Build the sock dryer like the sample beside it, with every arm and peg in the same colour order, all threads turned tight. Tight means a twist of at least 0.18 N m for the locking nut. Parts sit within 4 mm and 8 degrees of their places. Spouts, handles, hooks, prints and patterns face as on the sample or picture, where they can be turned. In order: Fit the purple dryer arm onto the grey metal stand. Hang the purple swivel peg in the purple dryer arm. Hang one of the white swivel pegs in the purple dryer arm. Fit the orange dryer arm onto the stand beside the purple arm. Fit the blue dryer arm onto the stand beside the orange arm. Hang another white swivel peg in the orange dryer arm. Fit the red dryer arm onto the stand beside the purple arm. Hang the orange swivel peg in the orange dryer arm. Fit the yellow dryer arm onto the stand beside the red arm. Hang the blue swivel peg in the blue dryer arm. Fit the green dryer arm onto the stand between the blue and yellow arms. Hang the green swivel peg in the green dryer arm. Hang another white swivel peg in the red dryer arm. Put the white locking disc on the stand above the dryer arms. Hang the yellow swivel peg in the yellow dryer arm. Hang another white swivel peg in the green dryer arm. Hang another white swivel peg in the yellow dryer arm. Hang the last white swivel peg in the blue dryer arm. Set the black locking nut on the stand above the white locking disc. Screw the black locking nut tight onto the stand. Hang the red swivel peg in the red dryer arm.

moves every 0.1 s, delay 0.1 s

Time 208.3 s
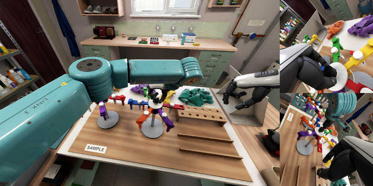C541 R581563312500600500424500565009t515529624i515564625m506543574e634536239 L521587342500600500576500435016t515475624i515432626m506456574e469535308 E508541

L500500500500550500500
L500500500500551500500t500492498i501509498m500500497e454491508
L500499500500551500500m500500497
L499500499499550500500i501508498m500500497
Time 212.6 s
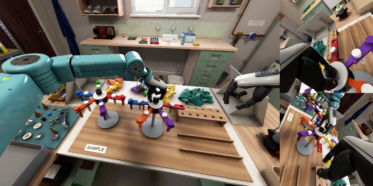C541 R581562312500600500424500565009t515529624i515564625m506543574e634536239 L521587342499600500408499460022t515479624i515427625m506457574e430534313 E508541

L501500500500451500500
L501500501500448500500
L501498501501446499500
L500499500501445500500
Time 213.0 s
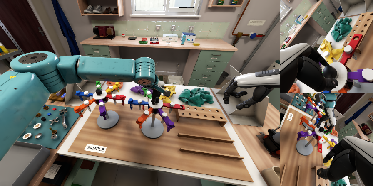C541 R581562312500600500424500565009t515529624i515564625m506543574e634536239 L521586342500600499456499410022t515479624i515427625m506457574e435533313 E508541

L500500501500445500500e548496497
L500500501500445500500
L500500500500445501500e552503491
L500501499500451501500t500495500i500505500
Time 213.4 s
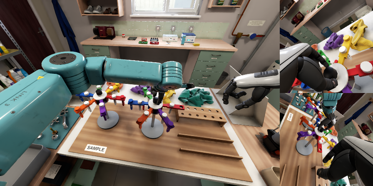C541 R581563312500600500424500565009t515529624i515564625m506543574e634536239 L521587343501600500534500406022t515479624i515427625m506457574e453533313 E508541

L500500499500460501500
Lt500495500i500506500
L500501499500506500500t500496500i500504500
L500500500500530500500i500504499e474492508
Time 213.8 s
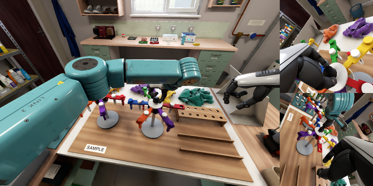C541 R581562312500600500424500565009t515529624i515564625m506543574e634536239 L521586342500600500571500429015t516475624i515432626m506457574e468535309 E508541

L499500500499545500500t500494499i501508498m500500497
L499500500499552500500t500494498e453492510
L500500500500554500500t500491498i501509498m500500497
L500500500500554500500m500500497e452499504
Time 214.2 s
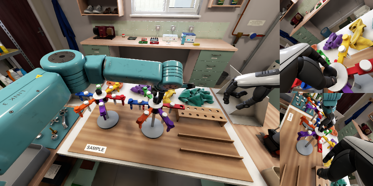C541 R581562312500600500424500565009t515529624i515564625m506543574e634536239 L521586342500600500513500401014t516474624i515433625m506457572e453532312 E508541

L500500500500554500500t499492498m500500497
L500500500499554500500m500500497e460505499
L500500500499553500500
L499500500499551499500m500500497e477502497
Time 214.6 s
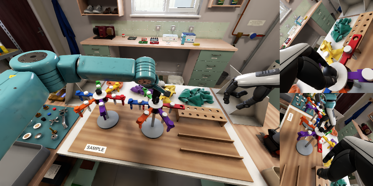C541 R581562312500600500424500565009t515529624i515564625m506543574e634536239 L521586342499600500439499421013t516473624i515433625m506457568e435533313 E508541

L499500500499547499500
L500500501500545499500m500500497
L501500501500545499500
L500500501499545500500t497493499m500499498e521527502
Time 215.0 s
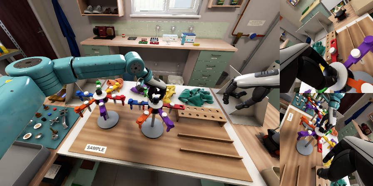C541 R581563312500600500424500565009t515529624i515564625m506543574e634536239 L521587342499600500402500478013t517473624i515433625m506457565e430536313 E508541

L500500501500547500500
L500500501500551500500
L500500500500549500500
L500500500500540500500
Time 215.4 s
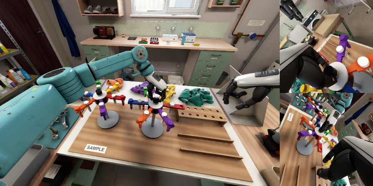C541 R581562312500600500424500565009t515529624i515564625m506543574e634536239 L521587342500600499411500546014t517473625i515433625m506456563e443545313 E508541

L500500500501526500500t499496499i501505499
L500500500501512501500t501500500i500499500
Lt501501500
Lt500501500i500498500
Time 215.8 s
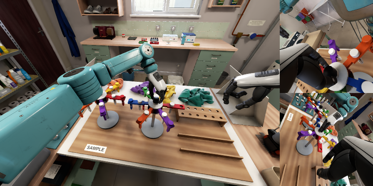C541 R581562312500600500424500565009t515529624i515564625m506543574e634536239 L521587342501600499430501572016t517474625i515432625m506456563e458543312 E508541

Lt500502500i500498500
Lt500503500i500497500
Lt499504500i500496500m500501504
Lm500501507
Lt499502500m500501507
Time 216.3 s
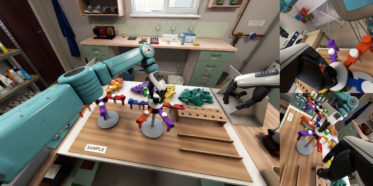C541 R581562312500600500424500565009t515529624i515564625m506543574e634536239 L521587342500600500430500572020t517478625i515428626m506456564e459543311 E508541

Lt499501500m500500506
L500497500500498500500t499504500i500496500m500499504
L500492500500494500500t499510500i500491500m500500502
L500488501500490500500t499511500i500490500m500500502
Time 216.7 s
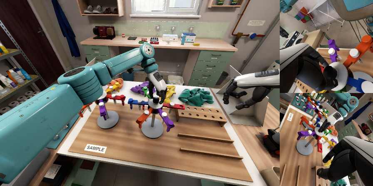C541 R581562312500600500424500565009t515529624i515564625m506543574e634536239 L521586342500600500429500571024t516480625i515425626m506457572e458543312 E508541

L500486501500488500500
L500486500500488500500
L500486500500489500500e484492502
L500490500500492499500
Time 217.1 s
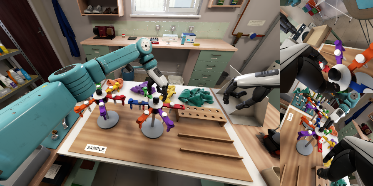C541 R581562312500600500424500565009t515529624i515564625m506543574e634536239 L521581342500600500419500559039t515490625i515416626m506457574e452541313 E508541

L500496500500496499500
L500499500
hold
hold
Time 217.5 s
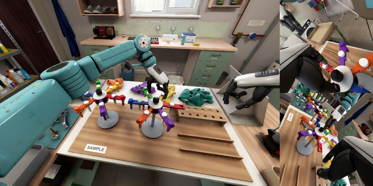C541 R581562312500600500424500565009t515529624i515564625m506543574e634536239 L521578342500600500415500552040t515491625i515416626m506457574e449540313 E508541

Li501499500m500500501
Lt500505501i502494501m499499512
Lt500512500i505486500m499486533
Lt500517498i506485499m499456546
Lt501516498i506486498m501443536
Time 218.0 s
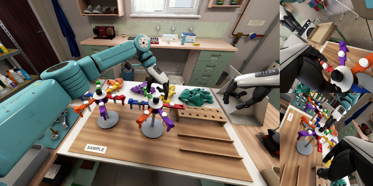C541 R581562312500600500424500565009t515529624i515564625m506543574e634536239 L521578342500600500415500552056t515499625i518405626m505451600e449540313 E508541

Lm501455515
Li502496499m501475501
Lt500501500
Li501500500
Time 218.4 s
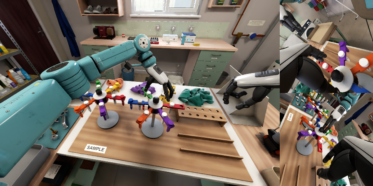C541 R581562312500600500424500565009t515529624i515564625m506543574e634536239 L521578342500600500415500553096t515512623i523394624m506396625e449540313 E508541

Lt500497501i501501500m500501500
L500500500500493500500t500489502i500507501m500507501
L500500500500482500500t500489501i500511500m500513500
L499500500500469501500t500488500i500508499m500512500
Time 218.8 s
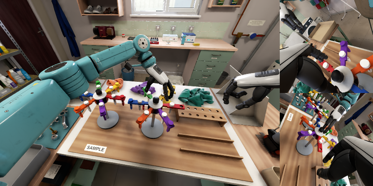C541 R581562312500600500424500565009t515529624i515564625m506543574e634536239 L521578342500600500411500546090t515505625i523402627m506398626e447540313 E508541

L499500500500459500500t500490500m500511500e460493499
L500500500500454499500t500489500i500506499m500512500
L500500499500454499500t500487500i500512500m500512500
L500500499500455499500t500489500i500513500m501512500
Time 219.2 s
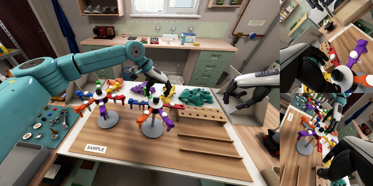C541 R581562312500600500424500565009t515529624i515564625m506543574e634536239 L521578342499600501401500488063t516492625i523412625m506415625e433537313 E508541

L500499499499455499500t500491500i500511500m501505500
L501499500499454499500t500498500i500505500m500505500
L501500500500452500500t500498500i500503500m500503500
L501500500500451500500t500497499i500502500m500503499e527483500
